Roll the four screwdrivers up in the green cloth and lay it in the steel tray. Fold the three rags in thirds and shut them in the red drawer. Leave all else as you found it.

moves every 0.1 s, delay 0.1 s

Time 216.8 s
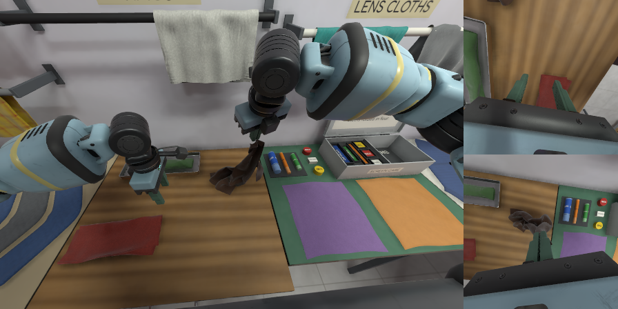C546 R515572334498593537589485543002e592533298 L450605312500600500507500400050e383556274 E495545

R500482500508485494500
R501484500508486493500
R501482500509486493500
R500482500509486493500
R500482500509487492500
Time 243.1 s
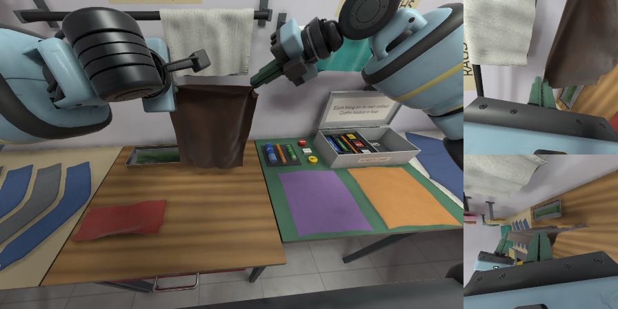C546 R512542349430563533571568521002e608545292 L466542347493547588504588453002e398539285 E495545

R507511500498499498500 L509514500499500500500
R506510499 L507513500
R504510499499500498500 L506513499499500500500
R503510499498500498500 L505513498
R502510498498500498500 L503511498498500500500
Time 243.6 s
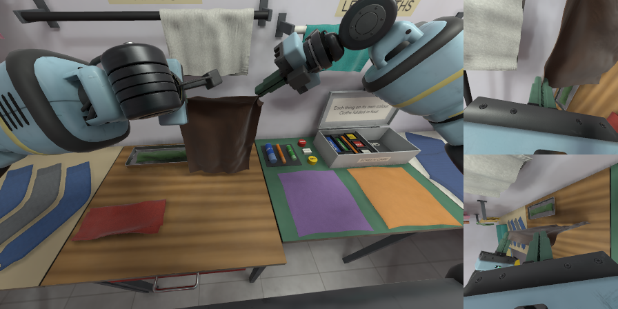C546 R515547349431566530572566520002e609546291 L470548346493549587505587451002e400542286 E495545

R502510497 L501510497
R501509495499500499500 L501510495
R501509493498499499500 L500510493499500500500
R500509491498499499500 L500509491498500500500
R500509489 L501508489498500500500
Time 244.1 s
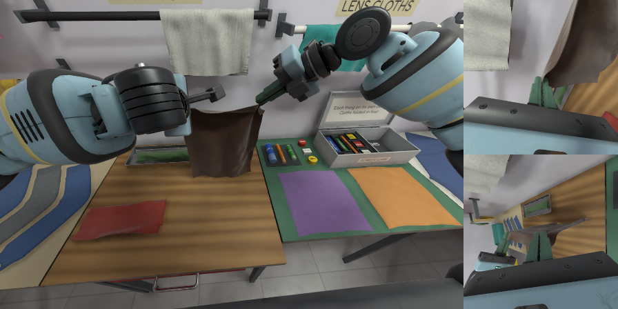C546 R516552347433569528574565518002e610548290 L471554344493551586505586450002e401545287 E495545

R501508488498500499500 L502508488498500500500
R502507486 L501507486498500500500
R501506485498500499500 L501506485497501500500
R501505484499499498500 L501505484497500500500
R501505482499499498500 L502504482497500500500e500496500
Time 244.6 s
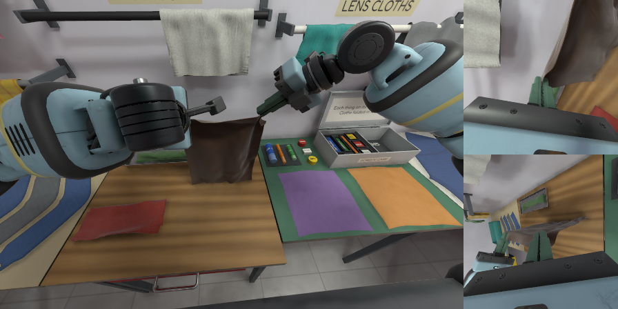C546 R517556340434570526575564517002e613550288 L471558337494554584505584446002e400547286 E495545

R502505481498500498500 L502505481497500500500e500491500
R502506481498500498500e507497494 L502506481496500500500e499486500
R501509480498500497500 L502509481494500500500e499485499
R501510480498500497500 L501509480493500500500e498483498
R501515480497499496500 L501514479492500499500e498487498
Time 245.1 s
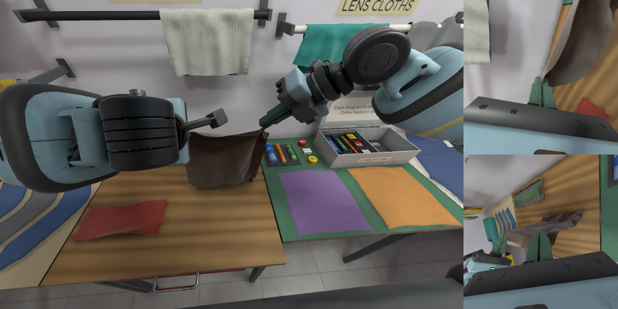C546 R517559330437574524577561516002e617549285 L472561327494560580505580441002e400542286 E495545

R502516480496499495500 L502516479491500499500e498487498
R502518479496500493500 L502518479490500499500e501490499
R502519479497500493500 L502519479489500499500e500490499
R502520479497500493500 L502520479488500499500e500489498
R501517479496500494500 L502517479489500499500e500488498
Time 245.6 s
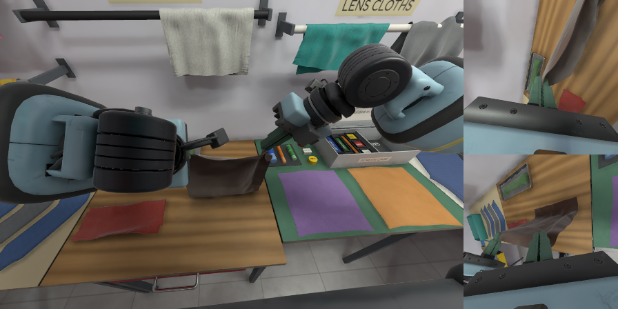C546 R518568318444581519583554513002e618550283 L473570316495572569506569428002e399535285 E495545

R501519479496499494500 L502519479489500499500e500498500
R502521479496499493500 L501521479489500499500e500509502
R502517480497500493500 L502517480489500499500e502509502
R501519479496500493500 L502519479488500499500e501510502
R501518480496499493500 L502518479488500499500
